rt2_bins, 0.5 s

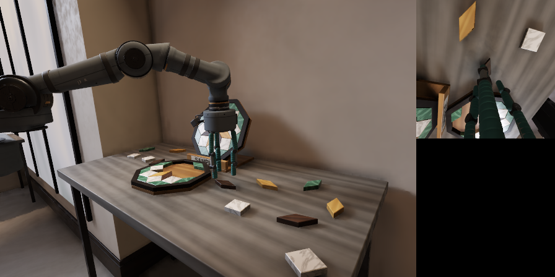R 616 -363 54, 0 0 -100, -52 -86 0, 56. Base. Camera 76 -834 317, 70 68 -21, 69 -72 -6

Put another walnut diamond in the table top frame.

0 129 126 124 127 128 124 143 128 128 128
